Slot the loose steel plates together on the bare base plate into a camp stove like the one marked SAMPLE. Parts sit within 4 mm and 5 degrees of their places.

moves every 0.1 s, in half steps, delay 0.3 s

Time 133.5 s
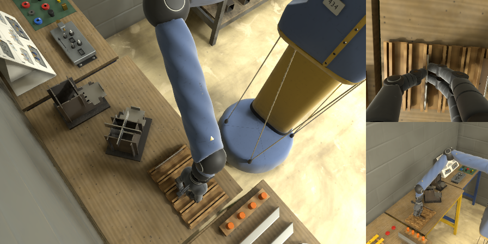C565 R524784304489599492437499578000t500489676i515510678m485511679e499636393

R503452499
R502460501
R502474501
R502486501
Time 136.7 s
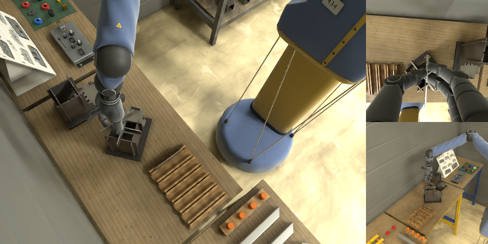C565 R450733352487599496439495579000t500490676i515510678m485510678e478606454

R409498560504502502500e490532531
R409498560e494518522
R411498559
R411500559
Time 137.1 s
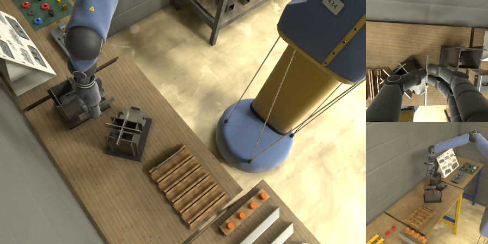C565 R430733365487599497440494580000t500489676i515509678m485510678e475609464

R412504558501502503500
R416508555
R432512545501500503500
R451512536
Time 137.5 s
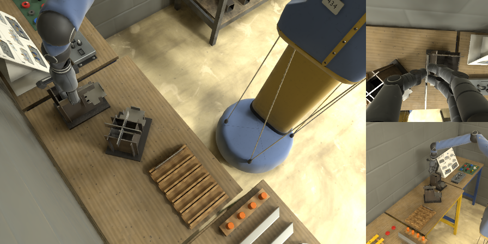C565 R411734378486599498440493580000t500489676i515509678m485510678e474611469

R472510522
R482508514
R493508505
R498506504
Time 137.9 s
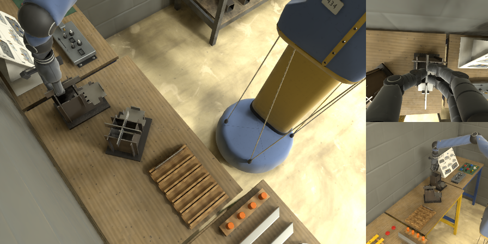C565 R396737387486599499440493580000t500489676i515509678m485510678e474615470

R502504501
R502502501
hold
hold
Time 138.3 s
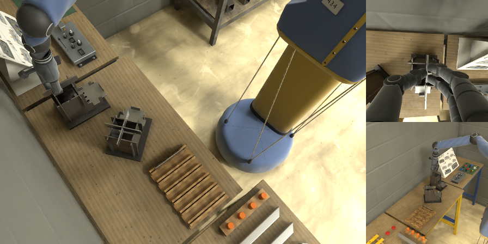C565 R394740389485599499440492580000t500489676i515509678m485510678e473617470

hold
hold
hold
R504494500
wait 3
R506504501502502501500
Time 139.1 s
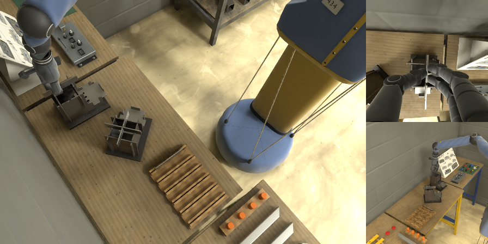C565 R394740389485599499440492580000t500489676i515509678m485510678e473617470

R507512503501502503500
R508516502e495530496
R505510503e495536497
R504508502
R504504502
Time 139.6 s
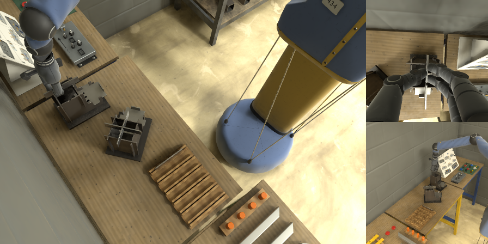C565 R395742389484599499441491580000t500489676i515509678m485510678e473618470

R504500500
R504498500
hold
hold
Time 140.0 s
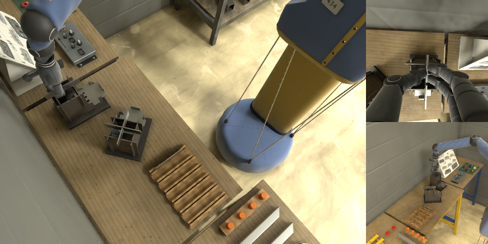C565 R395745389484599499441491580000t500489676i515509678m485510678e473622471

R502502501
R502508501
R504512500
R504512500
R504510500
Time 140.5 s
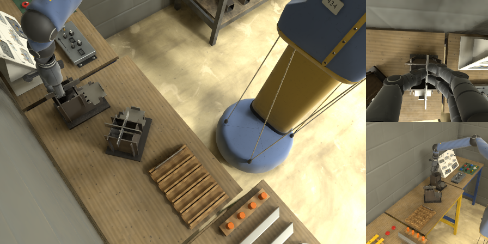C565 R395745389484599499441491580000t500489676i515509678m485510678e473622471

R504508502
hold
hold
hold
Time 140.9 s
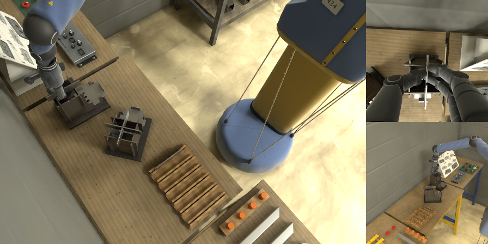C565 R395749389484599499441491580000t500489676i515509678m485510678e472624470

Rt500516493i500485493m500486494
R504502500t500505498i500495498m500495498
Rt500499500i500501500m500501500
Rt500498500i500502500m500502500
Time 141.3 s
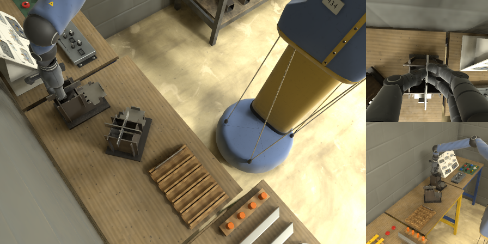C565 R395749389484599499441491580000t500490676i515510678m485510678e472624470

R504502502t500497500i500503500m500503500
Rt500496500i500504500m500504500
Rt500491500i500508500m500507500
Rt500493500
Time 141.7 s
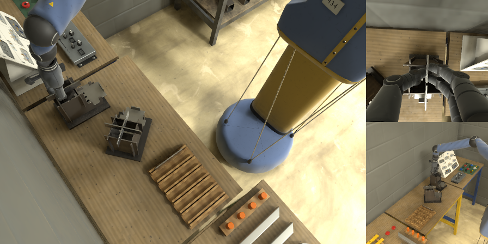C565 R395749389484599499441491580002t500488676i515512678m485512678e472625470

Ri500504500
hold
hold
hold
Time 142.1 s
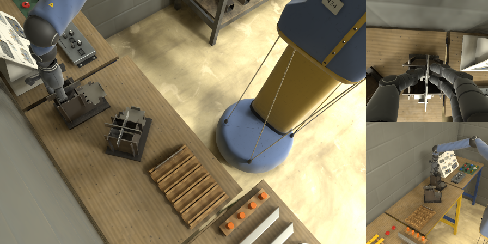C565 R395750389484599499441491580015t500480676i515518678m485518678e472625470

R504482500
R505466498
R516452494
R534448485
R561454470
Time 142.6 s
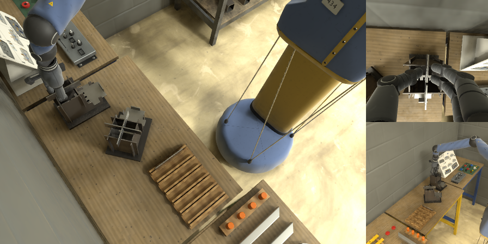C565 R395748389484599499441491580018t500479676i515519678m485519678e472624471

R586466455
R598478449
R599484448499500497500e502490481
R599488446497498496500
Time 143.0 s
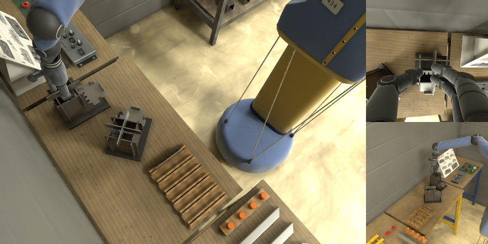C565 R404739384484599499441491580018t500479676i515519678m485519678e473619473

R600490448
R599492450499498497500
R600492448497498496500
R601494447
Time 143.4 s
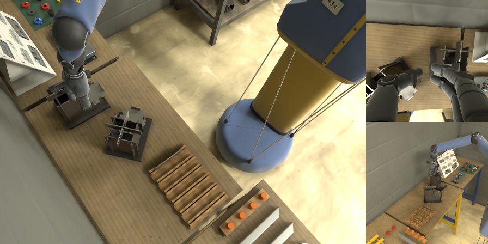C565 R424736373484599498440492580018t500479676i515519678m485519678e474615472

R600494448497498496500e503498466
R600494448e505496458
R600494448497498496500e505500458
R600498448e505506453
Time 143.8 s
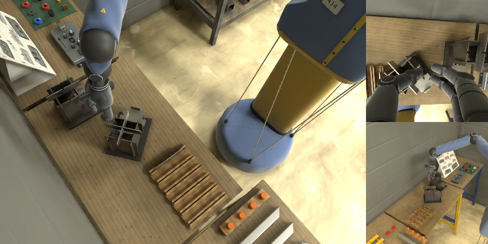C565 R445735362486599496439494579018t500479676i515519678m485519678e474615467

R599498448497498496500e506506452
R599504448e506508450
R598512449496498498500e508512446
R595526450
